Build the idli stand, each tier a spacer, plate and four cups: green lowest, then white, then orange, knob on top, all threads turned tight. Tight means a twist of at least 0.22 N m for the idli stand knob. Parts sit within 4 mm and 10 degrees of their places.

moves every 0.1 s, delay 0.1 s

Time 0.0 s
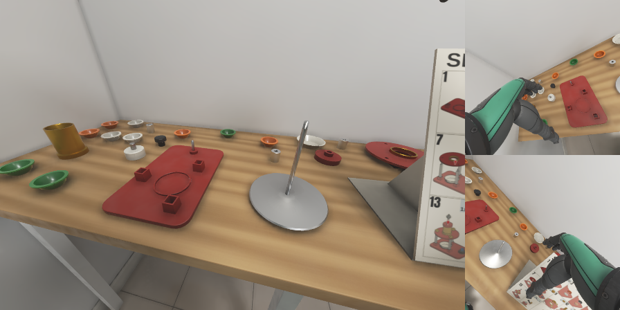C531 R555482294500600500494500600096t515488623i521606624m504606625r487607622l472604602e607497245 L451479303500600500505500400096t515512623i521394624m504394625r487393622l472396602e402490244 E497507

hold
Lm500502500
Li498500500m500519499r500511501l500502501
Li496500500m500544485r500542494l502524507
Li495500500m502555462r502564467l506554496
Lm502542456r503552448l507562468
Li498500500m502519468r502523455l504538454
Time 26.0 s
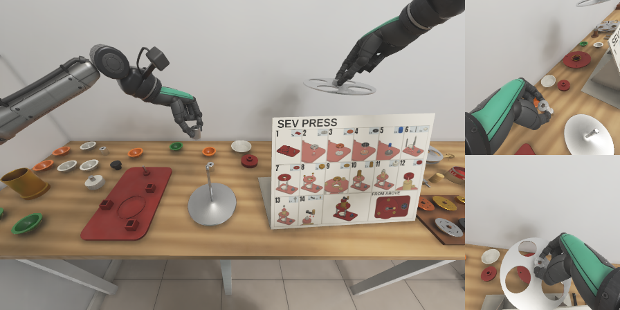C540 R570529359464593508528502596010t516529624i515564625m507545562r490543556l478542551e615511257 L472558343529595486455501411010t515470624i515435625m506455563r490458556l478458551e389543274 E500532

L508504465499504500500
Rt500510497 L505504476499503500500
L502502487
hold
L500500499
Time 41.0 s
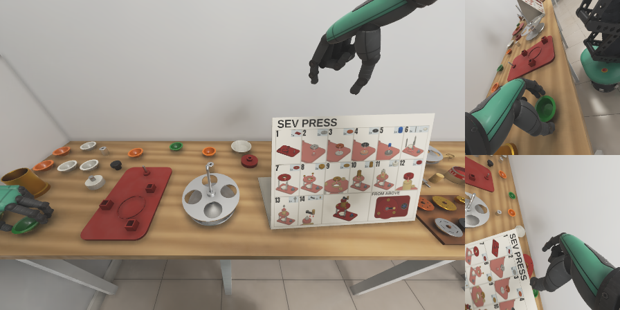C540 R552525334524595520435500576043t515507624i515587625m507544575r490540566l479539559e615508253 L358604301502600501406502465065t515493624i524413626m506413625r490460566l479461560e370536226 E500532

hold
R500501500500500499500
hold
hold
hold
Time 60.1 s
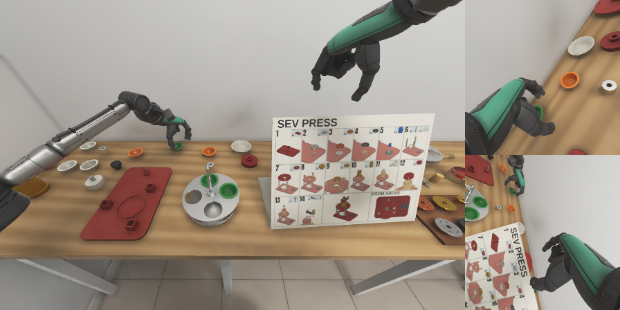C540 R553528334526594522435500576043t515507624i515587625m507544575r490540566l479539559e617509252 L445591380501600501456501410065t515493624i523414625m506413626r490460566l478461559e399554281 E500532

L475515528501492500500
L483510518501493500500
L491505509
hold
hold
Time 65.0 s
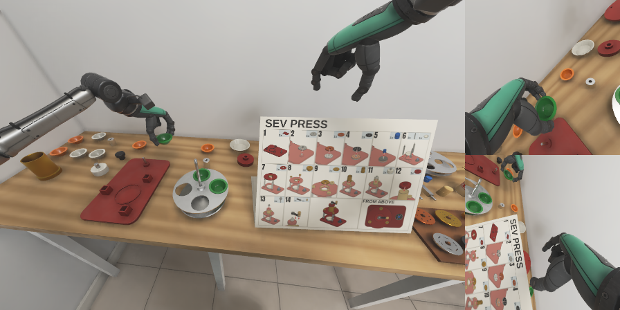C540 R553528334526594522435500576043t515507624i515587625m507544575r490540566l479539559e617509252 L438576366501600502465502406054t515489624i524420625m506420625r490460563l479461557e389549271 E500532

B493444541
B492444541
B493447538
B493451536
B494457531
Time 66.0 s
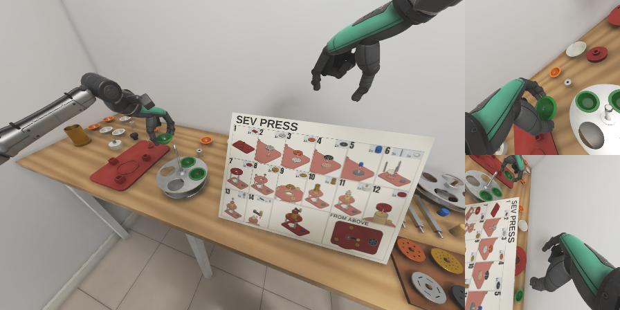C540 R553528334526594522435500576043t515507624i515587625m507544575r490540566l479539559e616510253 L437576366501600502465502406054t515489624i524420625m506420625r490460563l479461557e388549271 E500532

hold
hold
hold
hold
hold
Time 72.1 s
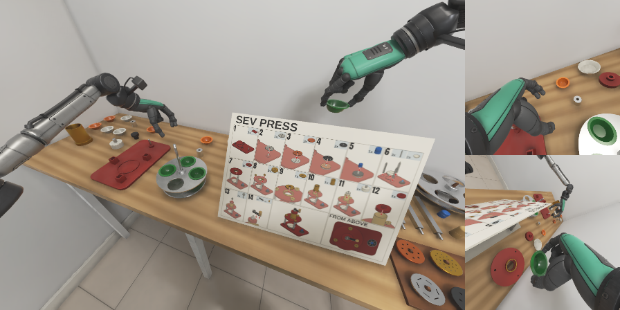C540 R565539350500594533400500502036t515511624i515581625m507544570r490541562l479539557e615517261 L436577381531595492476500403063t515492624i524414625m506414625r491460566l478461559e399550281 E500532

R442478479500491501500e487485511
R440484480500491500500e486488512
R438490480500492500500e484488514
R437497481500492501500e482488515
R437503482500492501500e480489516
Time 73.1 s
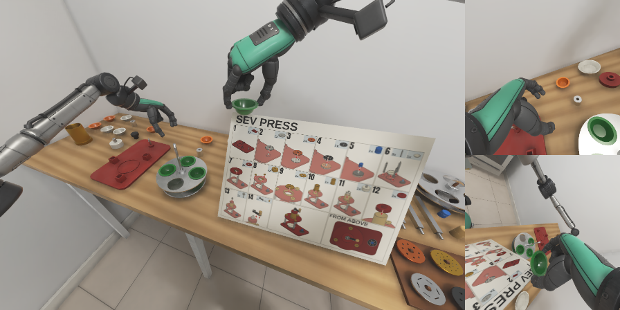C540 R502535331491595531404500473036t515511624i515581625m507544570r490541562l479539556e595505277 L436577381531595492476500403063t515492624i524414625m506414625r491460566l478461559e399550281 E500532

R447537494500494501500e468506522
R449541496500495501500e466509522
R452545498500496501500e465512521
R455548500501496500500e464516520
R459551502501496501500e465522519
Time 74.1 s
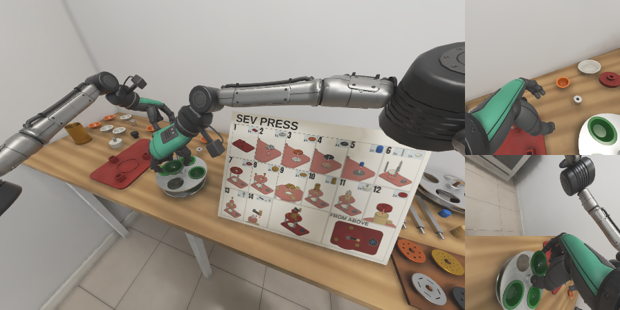C540 R456581328486595529409499458036t515511624i515581625m507544570r490541562l479539556e561519296 L436576381531595492476500403063t515492624i524414625m506414625r491460566l478461559e399550281 E500532

R499515500500500501500
hold
R500500501
hold
hold
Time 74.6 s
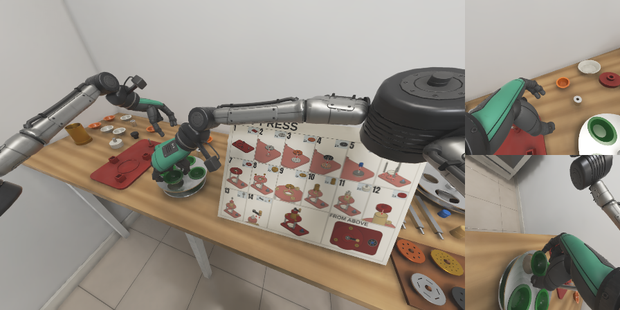C540 R454589328485595529410499457036t515511624i515581625m507544570r490541562l479539556e558524297 L436576381531595492476500403063t515492624i524414625m506414625r491460566l478461559e399550281 E500532

Lt500502501i499497501m500505499
Lt500508501i497491501m499521490
Lt500515500i494485500m499535472
Lt500516498i494485498m500535460
Lt500512497i494490497m502520461
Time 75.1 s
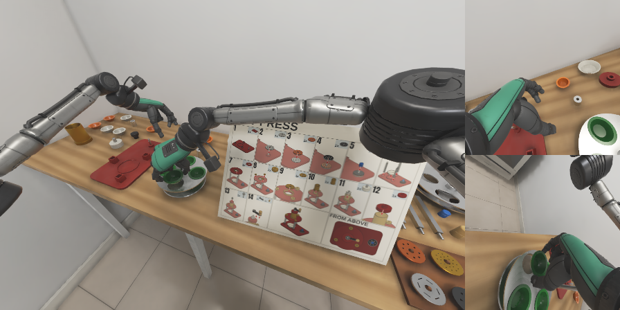C540 R454589328485595529410499457036t515511624i515581625m507544570r490541562l479539556e558524297 L436576381531595492476500403065t515500625i521404626m505436614r491460566l478461559e399550281 E500532

Lt500506498i497496498
Lm500501491
Lm500501497
hold
Lm500500499
hold
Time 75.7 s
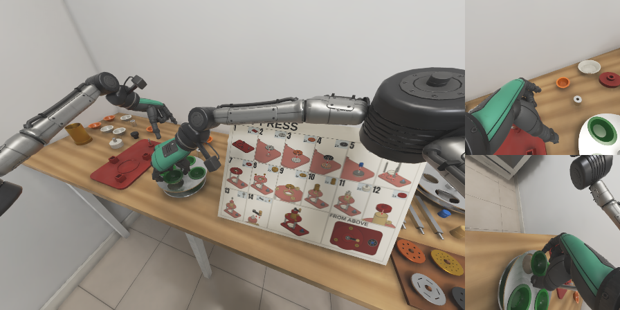C540 R454589328485595529410499457036t515511624i515581625m507544570r490541562l479539556e558524297 L436576381531595492476500403070t515512623i515398625m506456575r491460566l478461559e399550281 E500532

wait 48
R500509500
R500517500
R498517500501500500500 L500500500
R495511501
R492505502
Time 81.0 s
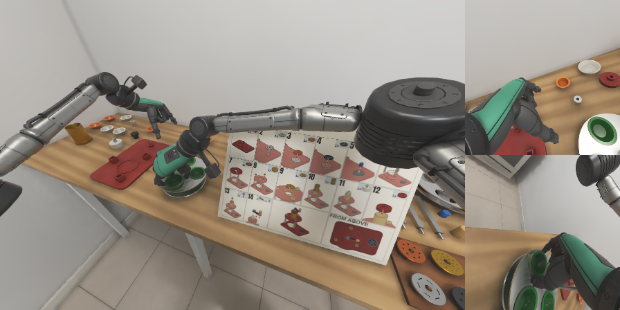C540 R454594329485594530410499457036t515511624i515581625m507544570r490541562l479539556e558527297 L436576381531595492476500403070t515512623i515398625m506456575r491460566l478461559e399550281 E500532

R490501502
R492499502
hold
hold
R501500499
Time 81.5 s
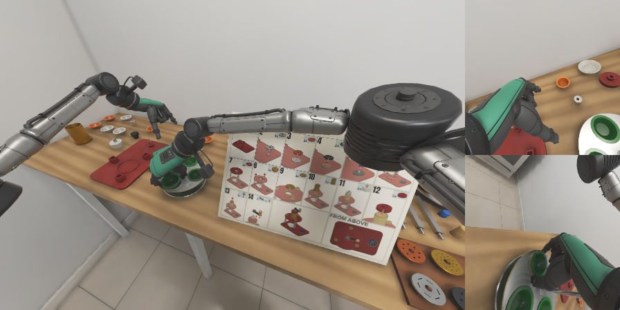C540 R451595330485594530410499457036t515511624i515581625m507544570r490541562l479539556e554529298 L436576381531595492476500403070t515512623i515398625m506456575r491460566l478461559e399550281 E500532

hold
hold
hold
hold
hold
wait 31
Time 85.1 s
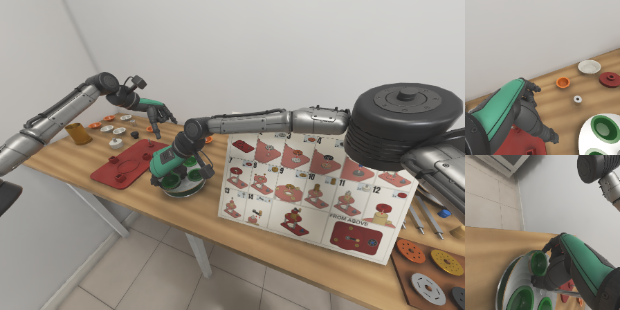C540 R451595329485594530410499457036t515511624i515581625m507544570r490541562l479539556e554529298 L436576381531595492476500403070t515512623i515397625m506456575r491460566l478461559e399550281 E500532

hold
hold
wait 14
Rt500503500r500500499 L500499500500501500500t500496501i500501500
Rt500501500i500498500 L500499500500502500500t500488502i500507501
Rt500499500i500501500r500500501 L500499500500502500500t500483502i500511501
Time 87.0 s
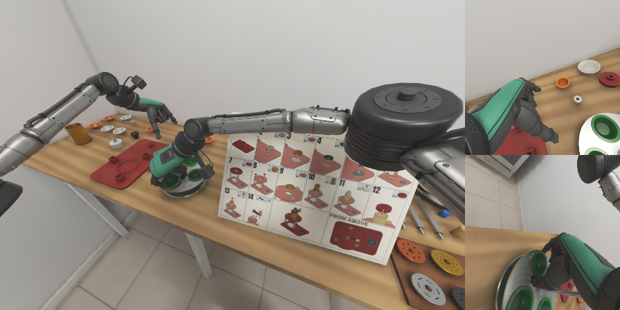C540 R451595329485594530410499457036t515511624i515581625m507544570r490541562l479539556e554529298 L436576381531595492475500403068t515510623i515399625m506456575r491460566l478461559e399550281 E500532

Rr500500501 Lt500486501i500509500
Rt500498500i500502500 Lt500489500
R500498500t500497500i500503500 Lt500490500i500507499
R500489500i500504500e499491499 Lt500489500i500509500
R501476500500501500500m500500502r500500501l500500501 L502502500t500490500i500510500
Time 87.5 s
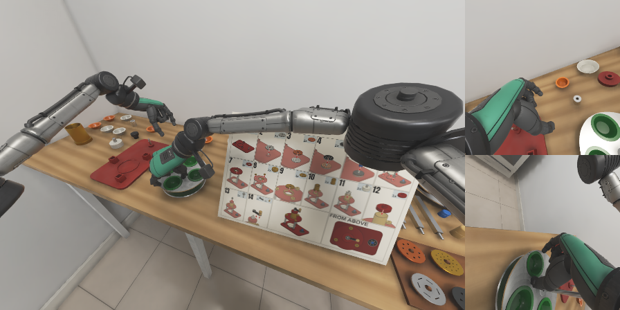C540 R451595329485594530410499457040t515509624i515584626m507544570r490541563l479539556e554529298 L436576381531595491474500403040t515490625i515413626m506456575r491460566l478461559e399550282 E500532

R505462500499502500500m500500503r500500502l500500502 L507509502500502500500t500502500i499502500
R512451500499503499500m500500503e513473494 L515517505500505500500t500493499i500509499m500500499r500500499l500500499
R523445500499505499500m500500502r500500502l500500502e522467491 L529524508500511500500t500501500i500502500m500500499r499500500l501500500
R532444500498507499500m500500502e529468488 L541529509500516500500t500497500i500505500m500501500
R541447500497508499500t500501500e536472485 L548526502501518500500t501492499i501509499m500500499
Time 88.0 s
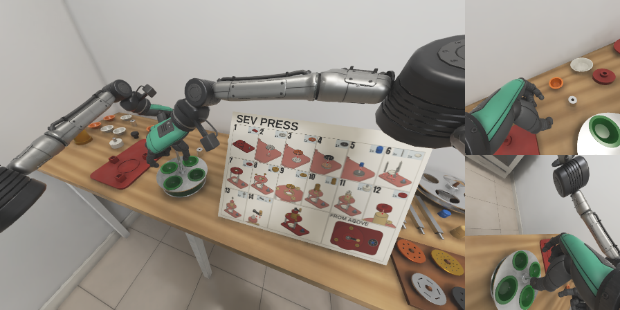C540 R458572330487595530407499462043t515507624i515586625m507544573r490541565l479539559e560517295 L444584383530595487463499407028t515483625i515423626m506456574r490460565l479461559e405552285 E500532

R547452499497508499500e539477483 L547522494501517500500t501479495i502522495m500500497r500500497l500500498
R551457499497510499500e543480479 L536514489500513500500t500501500i500499500m500500501r500500501l500500501
R554462499497511499500e542483477 L524510488500508500500t500507501m500500502r500500501l500500501
R557467499497512499500e543487474 L511505492m500500502l500500501
R560471499496513499500e543493472 L503501497500501500500
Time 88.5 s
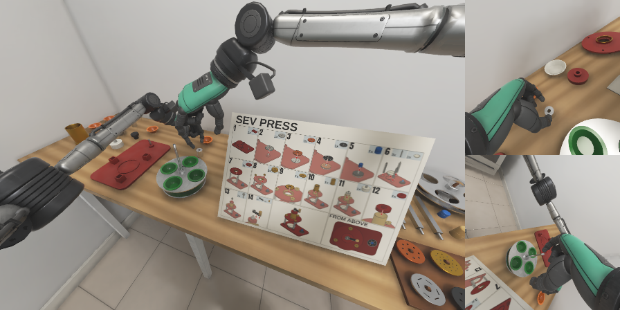C540 R483550330493596527402499479042t515508624i515586625m507544574r490541566l479539559e580505285 L463594380526595481443500418022t515479624i515427625m506457574r490460566l479461560e415556290 E500532

R563475499496514499500e541496470 L500500500
R564479499496514499500e540500468
R564481498496515499500e537503468 L500499500
R565484498496516499500e535507467
R566487499497517499500e533510466
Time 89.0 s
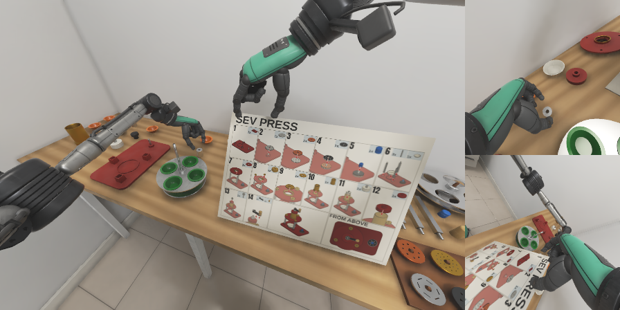C540 R515538329500598522400499504042t515508624i515586625m507544574r490541566l479539559e602504269 L463594380526595481443500418026t515482624i515425625m506457574r490460566l478461560e415556289 E500532

R567490499497517499500e530514467
R567493499496517500500e526516469
R567495499496518500500e523518470
R568498500497519500500e521521471
R568500500497519500500e518521473
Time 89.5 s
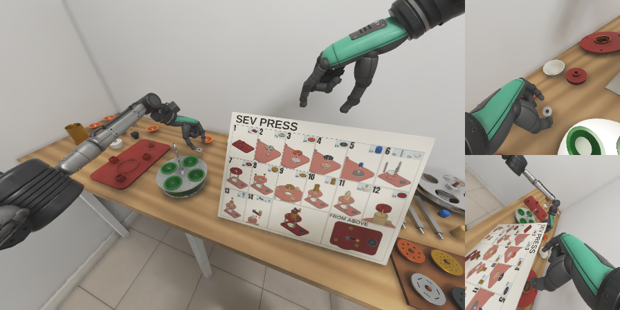C540 R550533328505599516406499535042t515508624i515586625m507544574r490541566l479539559e617511252 L463594380526595481443500418026t515482624i515425625m506457574r490460566l478461560e415556289 E500532

R568503499497519500500e515522475
R568505499497520500500e512521477
R568508500497520501500
R568508501497520501500
R568511500497520501500
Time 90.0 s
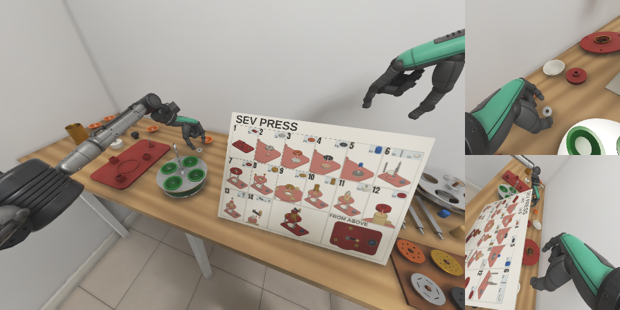C540 R584535327507599509423500564042t515508624i515586625m507544574r490541566l479539559e625523239 L463594380526595481443500418026t515482624i515425625m506457574r490460566l478461560e415556289 E500532

R568514500497520501500
R568517500498520501500
R567519500498520501500
R566521500498520501500
R565523501498520501500
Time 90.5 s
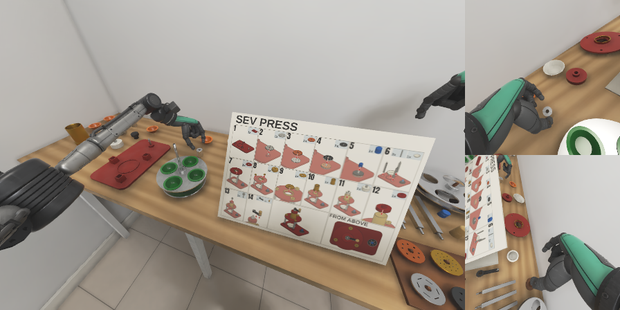C540 R618543327506600503450500587042t515508624i515586625m507544574r490541566l479539559e627533232 L463594380526595481443500418026t515482624i515425625m506457574r490460566l478461560e415556290 E500532

R564527501499520501500
R563530501499520501500
R561534500499519501500
R559536501499518501500
R556541501500517501500
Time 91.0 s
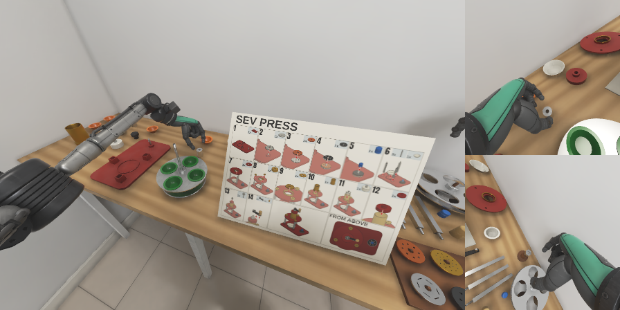C540 R650557327502600499483501598042t515508624i515586625m507544574r490541566l479539559e627536230 L463594380526595481443500418026t515482624i515425625m506457574r490460566l478461560e415556290 E500532

R551546501500516501500
R542549501500514500500
R532548501500511500500
R519540500500507500500
R510530499500504499500
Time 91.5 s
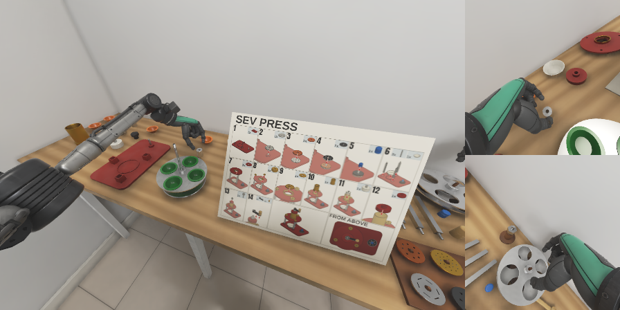C540 R671580327499600499506501600042t515508624i515586625m507544574r490541566l479539559e627536233 L463594380526595481443500418026t515482624i515425625m506457574r490460566l478461560e415556289 E500532

R504517499
hold
hold
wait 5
Rt500499500i501501500
Rt500495501i502506501m499501512
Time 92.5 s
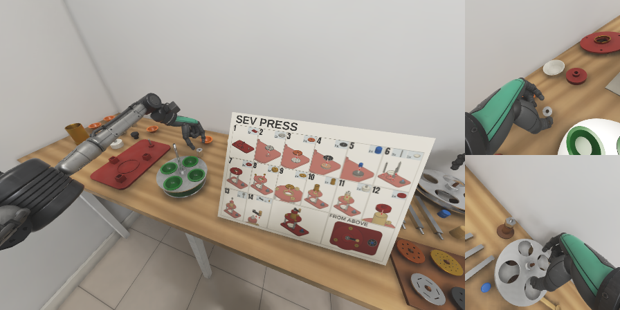C540 R673586327500600499508501600042t515508624i515586625m507544574r490541566l479539559e627537233 L463594380526595481443500418026t515482624i515425625m506457574r490460566l478461560e415556290 E500532

Rt500488500i505513500m498514534
Rt500484499i506514499m499544547
Rt500485498i506513498m501558537
Ri505508498m502544516
Ri503505499m501525502
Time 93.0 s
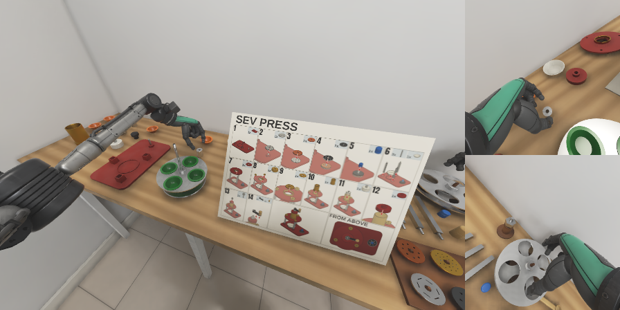C540 R673586327500600499508501600092t515490623i522603625m506590625r490541566l479539559e627537233 L463594380526595481443500418026t515482624i515425625m506457574r490460566l478461560e415556289 E500532

Rm500510500
hold
Rm500502500
hold
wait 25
L500512500
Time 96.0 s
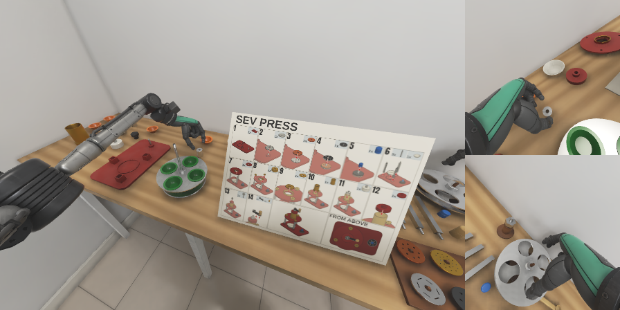C540 R673586327500600499508501600096t515488623i524606624m506606625r490541566l479539559e627537233 L463594380526595481443500418026t515482624i515425625m506457574r490460566l478461560e415556289 E500532

L500524500
R500500501 L500527500
L500520501501500499500
L500512500
hold
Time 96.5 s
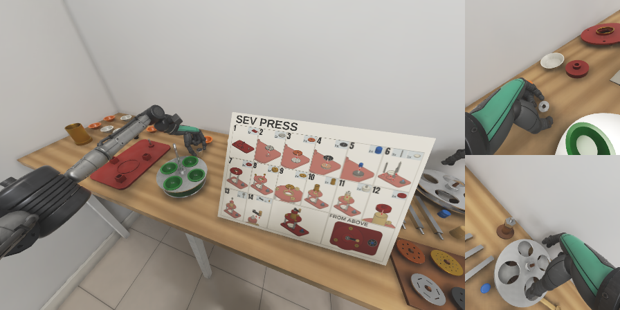C540 R673587327500600499508501600096t515488623i524606624m506606625r490541566l479539559e627537234 L463604380527594481443500418026t515482624i515425625m506457574r490460566l478461560e417560289 E500532

R500499499
hold
L499500500
hold
hold
hold
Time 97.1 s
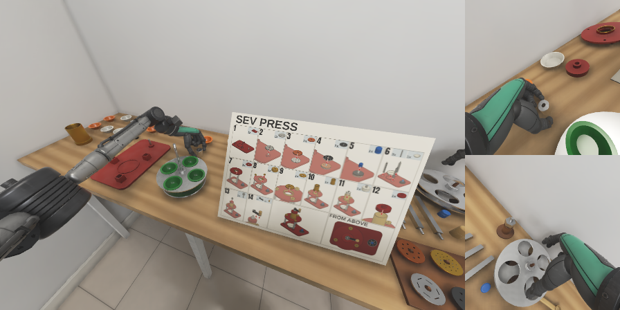C540 R673586327500600499508501600096t515488623i524606624m506606625r490541566l479539559e627537234 L463604380527595482443500418026t515482624i515425625m506457574r490460566l478461560e417561289 E500532

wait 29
R500513500t500511502i500490502m500495500 Lt500493500i500506500
R499525500t500516502i500485502m500489500 Lt500487500i500511500
R499529499t500515501i500485501m500488500 Lt500487500i500512500
R499522500t500511500i500490500m500488500 Lt500497499i500503499
R499513500t500509499i500491499m500488500 Lt500494498i501507498m500500498r500500498l501500498
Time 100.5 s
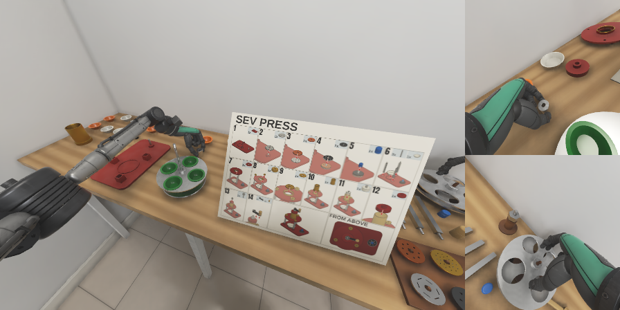C540 R672596327500600498508502600075t515503625i524591626m506595625r490541566l479539559e627537234 L463604380527595482443500418010t515471625i515434626m506457574r490460566l478461560e416561289 E500532

Rt500512500i500490500m500488500 Lt500490497i501511497m500500497r500500497
Rt500512500i500489500m500488500 Lt501489497m500500497l501500497
Rt500504500i500495500m500489500 L499498499m500500497r500500497
Rt500502500i500495500m500495500 L499489499t501489497m500500497r500500497l501500497
Rt500502500i500496500m500496500 L499479498i502510497m500500497
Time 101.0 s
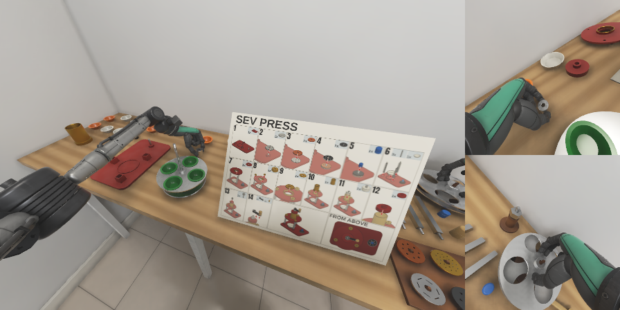C540 R672598327500600499508501600046t515516624i524578626m506577625r490541566l479539559e627538234 L462604380527595482443500418009t515470624i515436625m506456570r490460562l479461556e416561289 E500532

Rt500503500 L497466493m500500497r500500497l500500498
Rt501507499i499496499m500495499 L494457486m500500497l500500498e477486493
Rt502520496i499490498m500489497r500500498l500500498 L489451477
Rt502527493i499487497m500487496r500500497 L486451468m500500497r500499498l500499498
Rt499495501i500503501m500503501r500500501l500500501 L484452463
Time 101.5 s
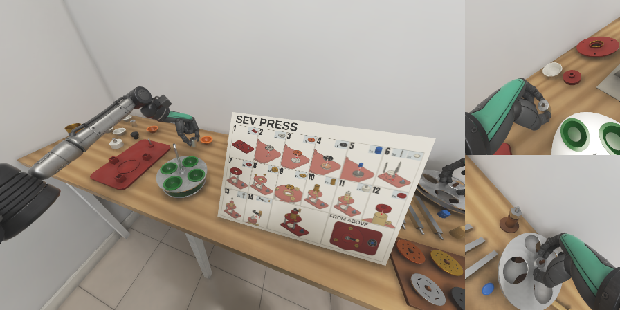C540 R672598327500600499508501600025t516529623i523568624m506568624r490541565l479539558e627538234 L459584373527595482443501418009t515470624i516436625m507456566r490460559l479461553e407555286 E500532

Rt499485502i501508501m500508502 L483456462
Rt499483502i501509501m500510502 L489473475m500499498r500499498l500499499
Rt500493501i500503500m500504501 L496490490
Rt500499500m500501500
Rt500502500m500499500 L500500501r500498499l500499499
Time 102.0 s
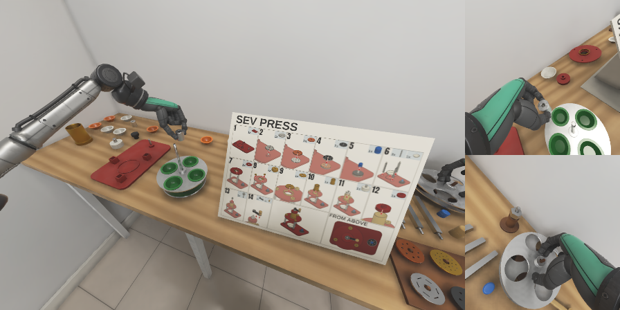C540 R672598327500600499508501600044t515517624i524575625m506576625r490541566l479539560e627538234 L454570361527595482443501418009t515470624i516436625m507455563r490459556l478459551e395552278 E500532

Rt500502500
R500499499
L500496499
L499488498
L497480494
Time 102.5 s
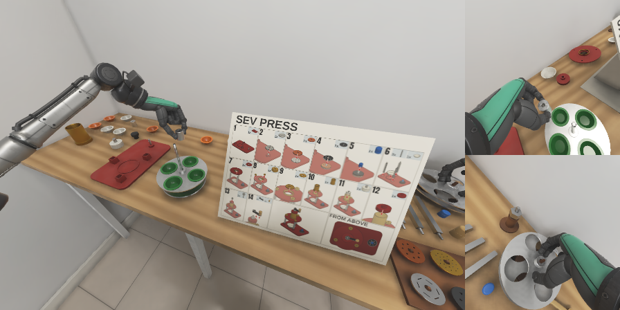C540 R672598327500600499508501600041t515519624i523575625m506575625r490541566l479539560e627538234 L454569360527595482443501418009t515470624i516436625m507455563r490457556l478458551e395552278 E500532

L493478485
L490481478
L489488477
L492493482499500501500
L496498490
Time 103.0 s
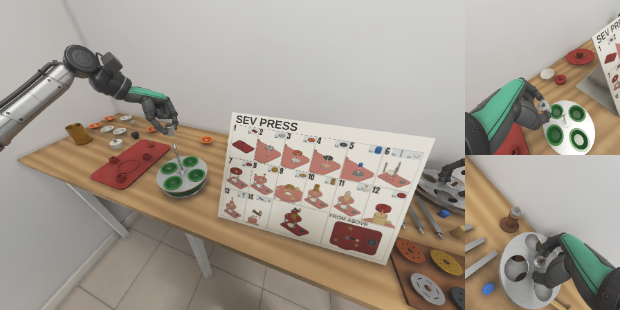C540 R672598327500600499508501600041t515519624i523575625m506575625r490541566l479539560e627538234 L450560352527595482443501418009t515470624i516436625m507455563r490457556l478458551e390549273 E500532

L499499497
hold
hold
L506501492
L512502485500500499500
